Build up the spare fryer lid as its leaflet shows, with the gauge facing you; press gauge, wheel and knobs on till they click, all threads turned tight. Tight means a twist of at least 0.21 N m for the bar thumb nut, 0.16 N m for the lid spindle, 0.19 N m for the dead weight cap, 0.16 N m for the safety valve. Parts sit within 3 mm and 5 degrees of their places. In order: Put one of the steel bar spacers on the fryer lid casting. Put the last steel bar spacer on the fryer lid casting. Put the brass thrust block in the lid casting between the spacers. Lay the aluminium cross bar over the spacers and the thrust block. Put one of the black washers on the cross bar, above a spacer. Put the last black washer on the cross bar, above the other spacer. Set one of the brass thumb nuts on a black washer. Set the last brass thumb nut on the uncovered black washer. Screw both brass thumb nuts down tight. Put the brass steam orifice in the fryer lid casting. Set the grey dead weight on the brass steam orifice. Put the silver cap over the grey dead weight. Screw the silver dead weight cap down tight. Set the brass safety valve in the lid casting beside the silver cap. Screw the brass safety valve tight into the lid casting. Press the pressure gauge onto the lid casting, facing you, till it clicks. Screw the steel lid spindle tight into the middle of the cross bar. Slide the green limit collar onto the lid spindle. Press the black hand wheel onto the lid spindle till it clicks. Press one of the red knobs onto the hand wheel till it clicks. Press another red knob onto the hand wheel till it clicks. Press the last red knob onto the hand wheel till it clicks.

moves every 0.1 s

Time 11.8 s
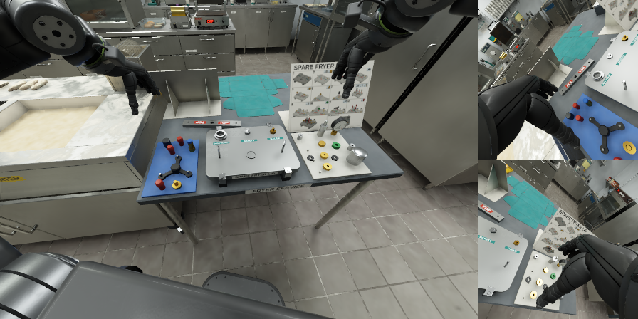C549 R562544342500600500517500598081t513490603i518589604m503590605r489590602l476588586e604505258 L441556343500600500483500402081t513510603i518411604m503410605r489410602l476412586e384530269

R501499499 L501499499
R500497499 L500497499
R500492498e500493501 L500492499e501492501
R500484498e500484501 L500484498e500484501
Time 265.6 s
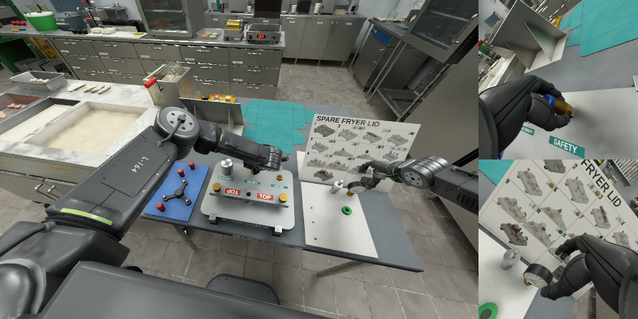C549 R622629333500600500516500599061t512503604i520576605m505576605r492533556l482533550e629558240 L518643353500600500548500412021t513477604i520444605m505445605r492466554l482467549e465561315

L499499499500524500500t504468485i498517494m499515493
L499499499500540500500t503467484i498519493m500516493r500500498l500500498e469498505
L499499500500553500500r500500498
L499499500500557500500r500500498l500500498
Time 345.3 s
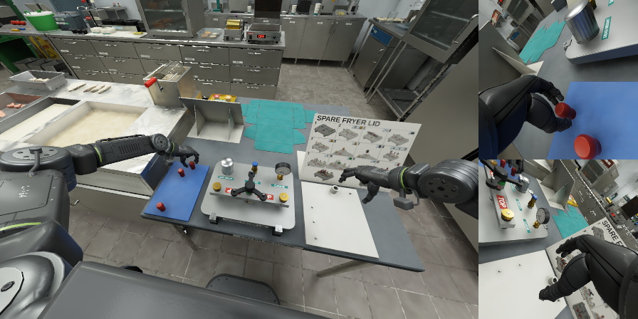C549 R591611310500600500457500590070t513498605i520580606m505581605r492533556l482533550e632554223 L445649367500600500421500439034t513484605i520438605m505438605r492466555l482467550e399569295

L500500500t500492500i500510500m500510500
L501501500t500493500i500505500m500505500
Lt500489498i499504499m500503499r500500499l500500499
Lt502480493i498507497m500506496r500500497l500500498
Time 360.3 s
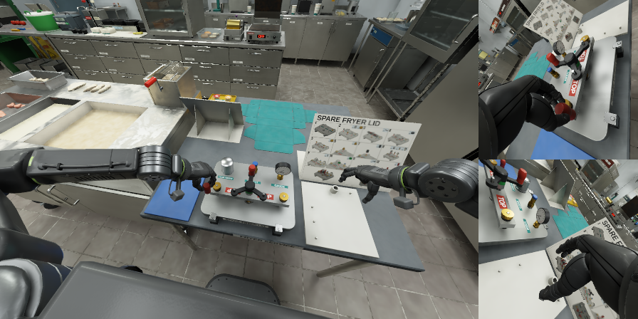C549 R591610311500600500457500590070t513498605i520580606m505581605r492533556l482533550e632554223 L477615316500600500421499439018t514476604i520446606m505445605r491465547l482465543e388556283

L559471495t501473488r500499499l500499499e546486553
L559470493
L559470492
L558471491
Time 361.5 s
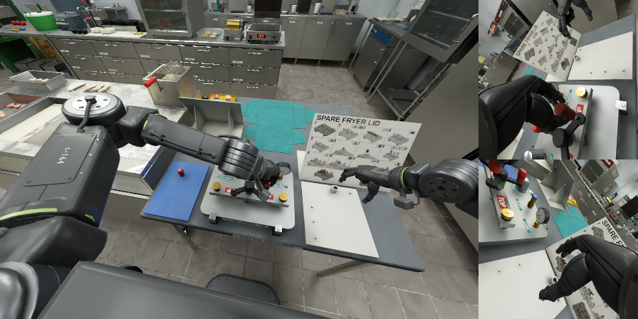C549 R590610310500600500457500590070t513498605i520580606m505581605r492533556l482533550e632554223 L523607311500600500421499439018t512476604i520446606m505445605r491464547l482464543e431552314

hold
hold
hold
hold
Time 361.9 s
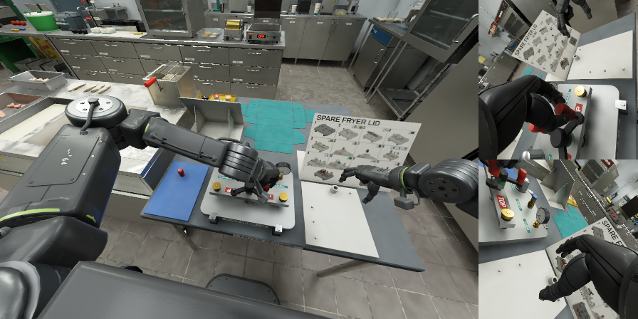C549 R591610310500600500457500590070t513498605i520580606m505581605r492533556l482533550e632554223 L523609311500600500421500439018t512476604i520446606m505445605r491464547l482464543e431553315

hold
L497500499
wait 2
L498499499
hold
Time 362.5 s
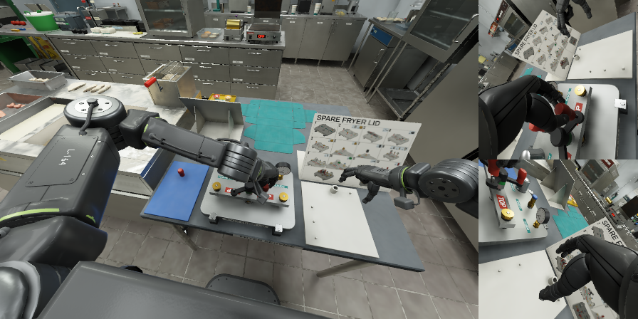C549 R591610310500600500457500590070t513498605i520580606m505581605r492533556l482533550e632554223 L522609311500600500421500439018t512476604i520446606m505445605r491464547l482464543e430553314

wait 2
L499500499
L500501498500500498500
L500503498
L500504498
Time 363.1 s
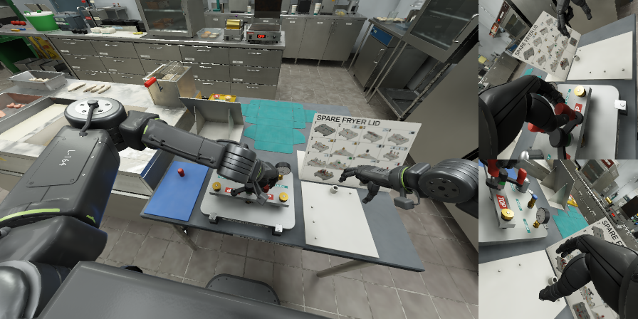C549 R591610310500600500457500590070t513498605i520580606m505581605r492533556l482533550e632554223 L522609311501600500421501439018t512476604i520446606m505445605r491464547l482464543e430554314

L499506499
L499506499
L499507499
L499506499
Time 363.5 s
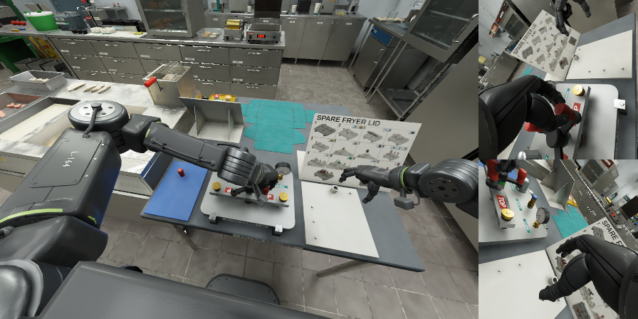C549 R591610310500600500457500590070t513498605i520580606m505581605r492533556l482533550e632554223 L522612311502600500421501439018t512476604i520446606m505445605r491464547l482464543e430556314

L499506499
L499506499
L499505499
hold
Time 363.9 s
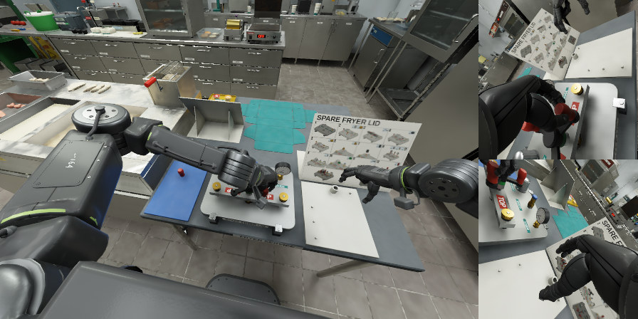C549 R591610310500600500457500590070t513498605i520580606m505581605r492533556l482533550e632554223 L523614311502600500421501439018t512476604i520446605m505445605r491464547l482464543e430557314

hold
hold
L498500499t504473489
L499501499
L499503499
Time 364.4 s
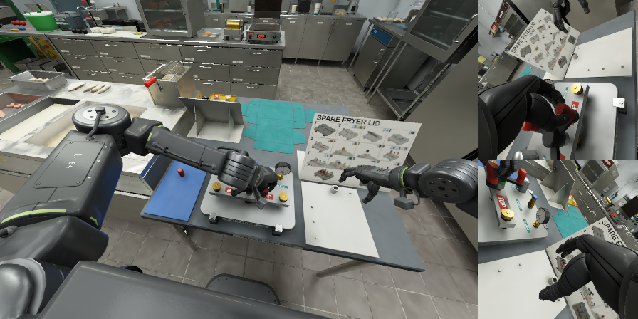C549 R591610310500600500457500590070t513498605i520580606m505581605r492533556l482533550e632554223 L522614311502600500421501439018t513476604i520446606m505445605r491464547l482464543e430558314

L499503499
L499504499e502500500
L499505499
L499506499
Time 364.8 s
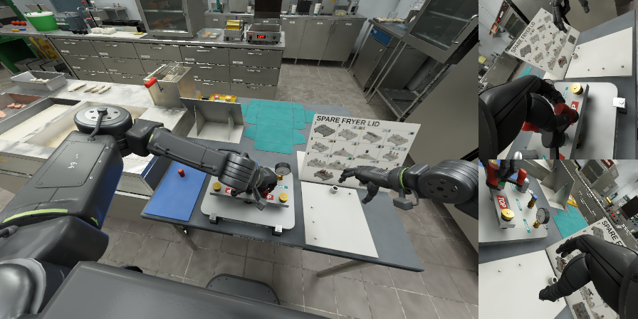C549 R591611311500600500457500590070t513498605i520580606m505581605r492533556l482533550e632555223 L523616311502600500421501439018t513477604i519447605m505445605r491464547l482464543e431558315

L499507499
L499508499
L499509499
L499510499
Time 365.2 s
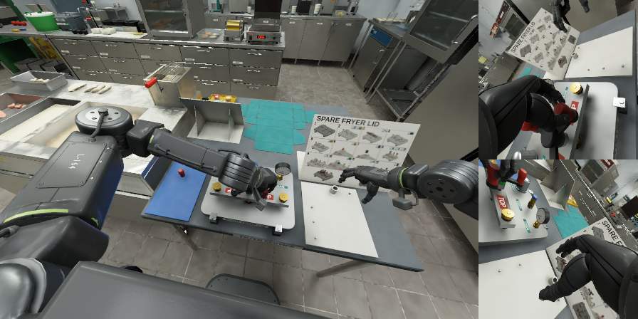C549 R591611311500600500457500590070t513498605i520580606m505581605r492533556l482533550e632554223 L523616311502600500421502439018t513477604i519447605m505446604r491464547l482464543e431559315

L499511498
L499500499
hold
hold
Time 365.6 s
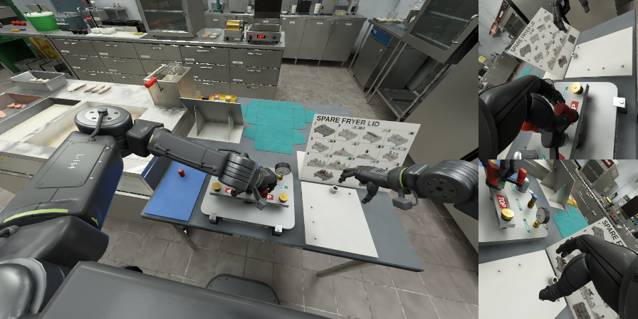C549 R591611311500600500457500590070t513498605i520580606m505581605r492533556l482533550e632554223 L523616311502600500421501439018t513477604i519447605m505446604r491464547l482464543e430559314

hold
hold
hold
L499498498
L499496498
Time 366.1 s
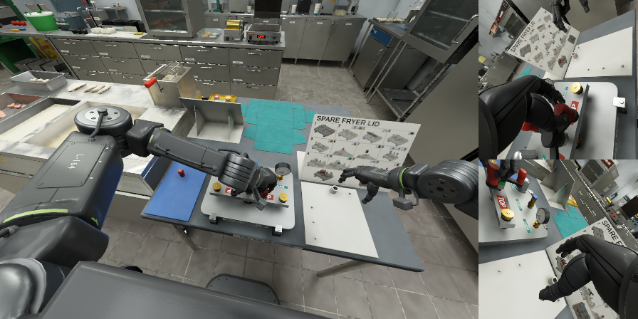C549 R591611310500600500457500590070t513498605i520580606m505581605r492533556l482533550e632554223 L523616311502600500421501438018t513477604i519447605m505445604r491464547l482464543e430559314

hold
hold
hold
L499496498t502479493i499511496m500510496
Lt501493498i500504499m500504499
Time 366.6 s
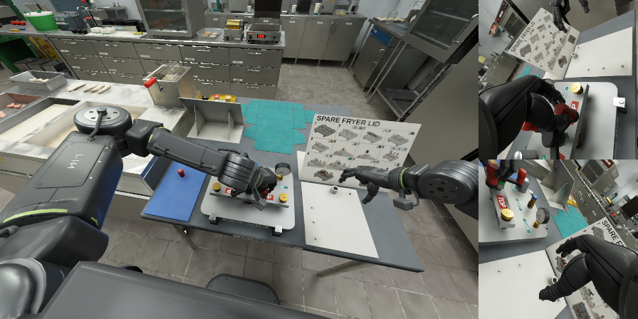C549 R591611310500600500457500590070t513498605i520580606m505581605r492533556l482533550e632554222 L522616310502600500421501439018t513477604i520447605m505445605r491464547l482464543e430558314

Lt500501500i500499500m500499500
L498494499t500501500i499499500
L492483502t500501500i499498500m500498500
L483475507t500502500i500498500m500498500
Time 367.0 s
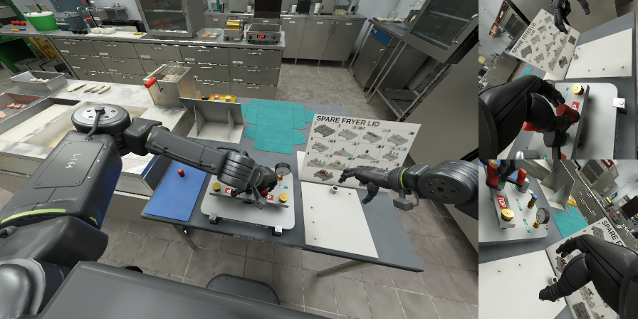C549 R591611310500600500457500590070t513498605i520580606m505581605r492533556l482533550e632554222 L522614311502600500421501439022t512478604i520445606m505443605r491464547l482464543e429557314

L468483516t500505500i500493500m500495500r500501501l500501501
L454498523t500505500r500502503l501503502e451494480
L445513527r500501505l501503504e446499474
L441518528r500501504l500501504
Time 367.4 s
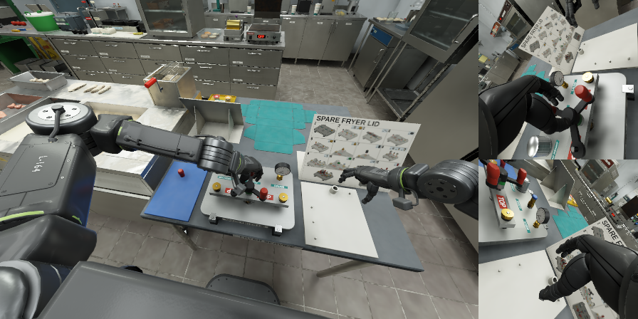C549 R591611310500600500457500590070t513498605i520580606m505581605r492533556l482533550e632554223 L509611318502600500421501439032t512483604i520438606m505439605r492466549l482467545e414554308

L441520528500500501500m500499500l500500503
L442520529r500499503
L442520529r500500504l500500501
L442520529r500500503l500500501
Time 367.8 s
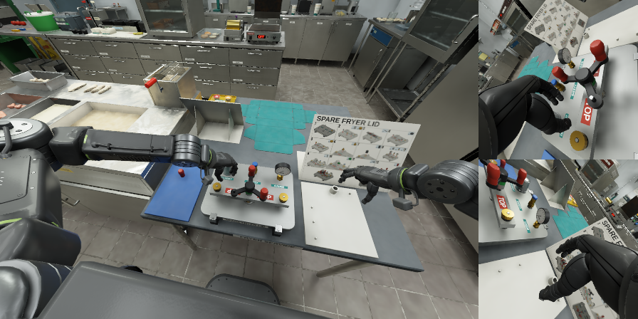C549 R591611310500600500457500590070t513498605i520580606m505581605r492533556l482533550e632554223 L491617327501600500421501439033t512484604i520438606m505438605r492466553l482467548e399555296

L442520529l500500501
L442520529l501500501e479498477
L442520528l501500501
L442519528501500501500l501500501
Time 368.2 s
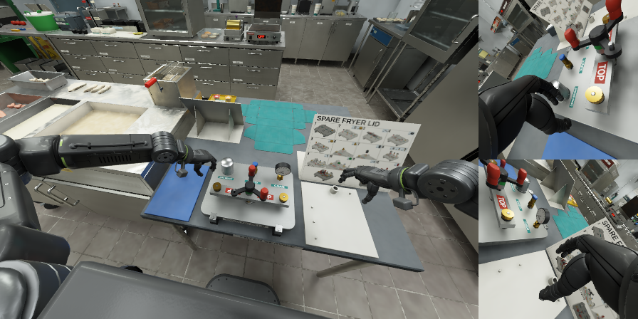C549 R591611310500600500457500590070t513498605i520580606m505581605r492533556l482533550e632554223 L469625338502600499421501439033t512484604i520438606m505438605r492466555l482467549e390555287

L442519529l500500501
L442520529
L442520529500500501500
L444520528
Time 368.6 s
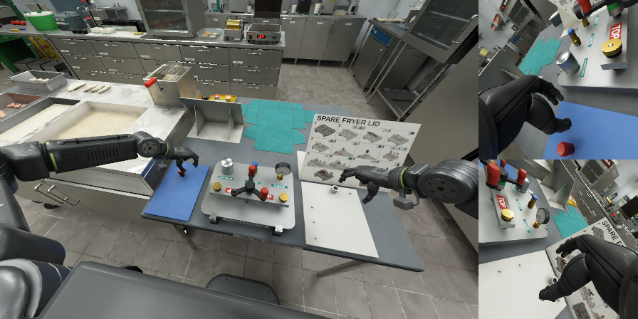C549 R591611311500600500457500590070t513498605i520580606m505581605r492533556l482533550e632554223 L448632349501600499421500439033t512484604i520438606m505438605r492466555l482467550e387557283

L452522523
L463523517501500501500
L478517510
hold
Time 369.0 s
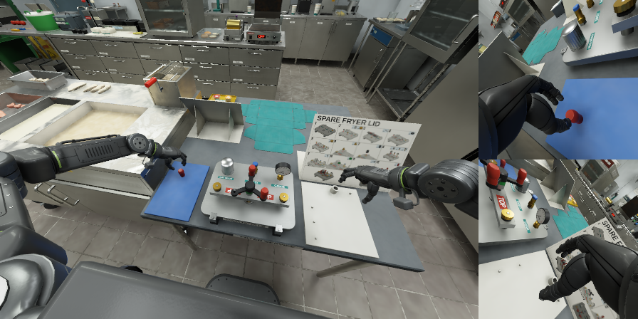C549 R591611310500600500457500590070t513498605i520580606m505581605r492533556l482533550e632554223 L434640356501600499421500439033t512484604i520438606m505438605r492466555l482467550e388561283

hold
hold
hold
hold
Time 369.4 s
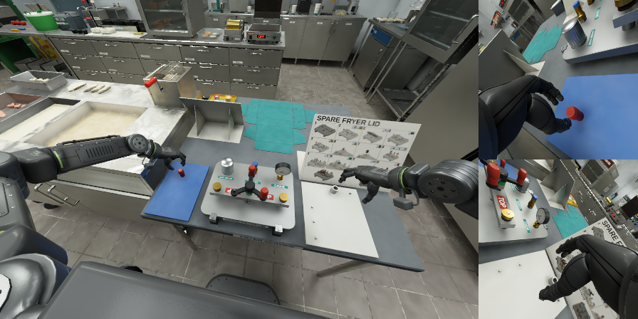C549 R591611310500600500457500590070t513498605i520580606m505581605r492533556l482533550e632554223 L434640356500600500421500439033t512484604i520438606m505438605r492466555l482467550e388562283

hold
L502499499
hold
hold
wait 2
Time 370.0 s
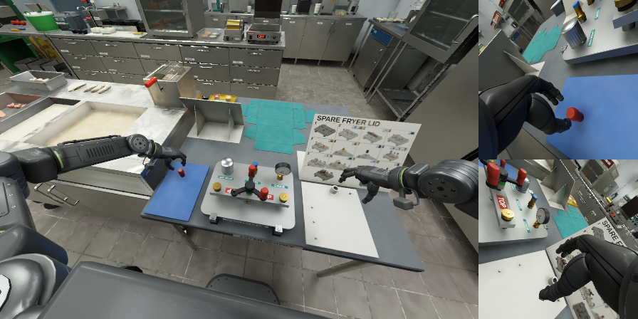C549 R591611310500600500457500590070t513498605i520580606m505581605r492533556l482533550e632554223 L434640356500600500421500439033t512484604i520438606m505438605r492466555l482467550e388561283

L500508499
L500516498
L501523498
L501522498e507507508
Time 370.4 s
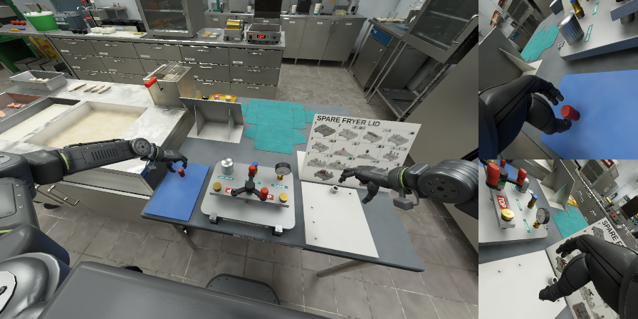C549 R591611310500600500457500590070t513498605i520580606m505581605r492533556l482533550e632554223 L434646356500600500421500439033t512484604i520438606m505438605r492466555l482467550e389563284

L500516499e506505507
hold
hold
hold
hold
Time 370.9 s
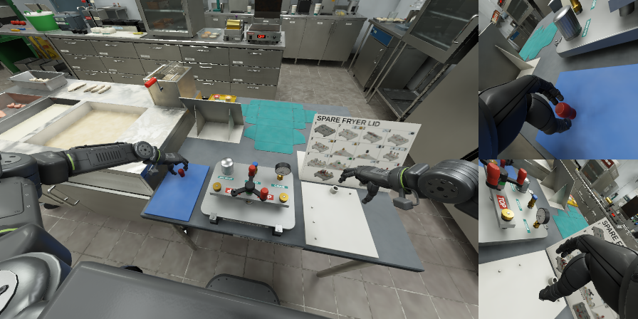C549 R591611310500600500457500590070t513498605i520580606m505581605r492533556l482533550e632554223 L434649356500600500421500439033t512484604i520438606m505438605r492466555l482467550e390565286

L501500499t500495500i500507499m500505500
Lt500490500i500512499m500511500
Lt500489501i500511500m500511501
Li500504500m500505500
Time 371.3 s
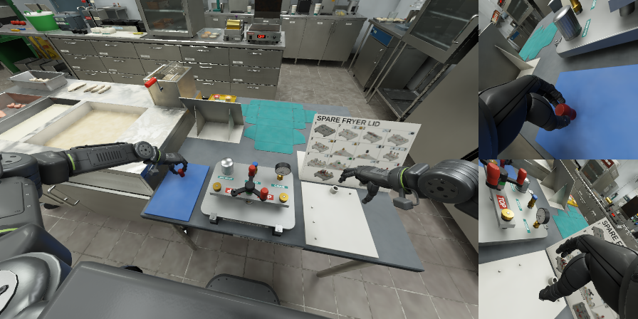C549 R591611310500600500457500590070t513498605i520580606m505581605r492533556l482533550e632554223 L434649356500600500421500439021t512479605i520446606m505445606r492466555l482467550e391565286

L500500499t501495498i500501499m500502498
Lt502483494i499507497m500507496r500500498l500500498
Lt503474488i498512495m499512493l501500498
Lt503473489i498513495m499513494r500500497
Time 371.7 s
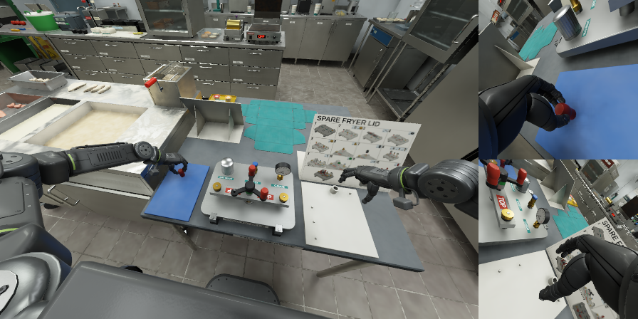C549 R591611310500600500457500590070t513498605i520580606m505581605r492533556l482533550e632554223 L434649356500600500421500439018t513476604i520446605m505445605r492466554l482467548e391565286

Lt503472489i498516495m499515494l501499498
Lm500515494r500500498
Lr500500498l500500498
L500497499t503472488r500500498l500500498
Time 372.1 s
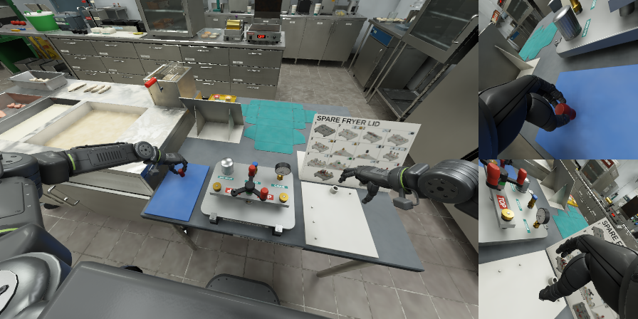C549 R591611310500600500457500590070t513498605i520580606m505581605r492533556l482533550e632554223 L434649356500600500421500439018t513477604i521448605m505446605r492466551l482467546e391565286

L503486497
L507472494r500500498l500500498
L519463487500502500500
L531462479500505500500
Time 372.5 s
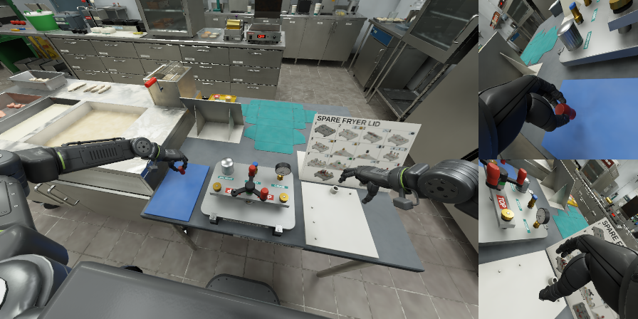C549 R591611310500600500457500590070t513498605i520580606m505581605r492533556l482533550e632554223 L437642354500600500421500439018t512477604i521448605m505446605r492466549l482467544e389561284

L541466473500507500500r500499499l500499499
L546469470500507500500
L548471468500507500500
L549471467499507499500e503488506
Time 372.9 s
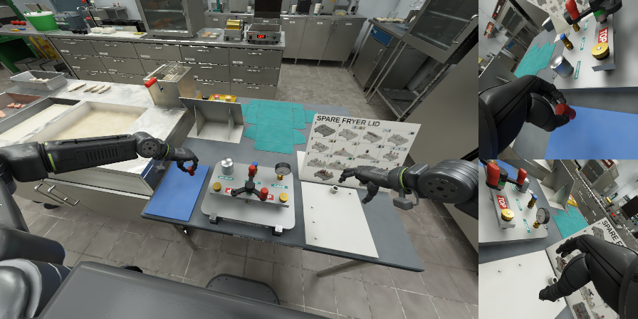C549 R591611310500600500457500590070t513498605i520580606m505581605r492533556l482533550e632554223 L452631345499600501416500446017t512477604i521448605m505446605r492465548l482466543e387556282

L549471467499507499500t504472488i496514494r500499499l500499499
L549471467499507499500
L549471467500507500500
L549471467500507500500
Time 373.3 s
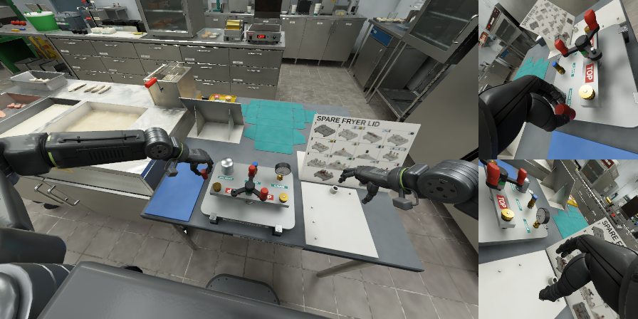C549 R591611311500600500457500590070t513498605i520580606m505581605r492533556l482533550e632554223 L469621334500600500412500453018t512477604i520447605m505446605r492465547l482465542e389553285

L549471468500507499500
L548471468499507499500e521488523
L548471467499507499500e524484525
L547473468500507500500
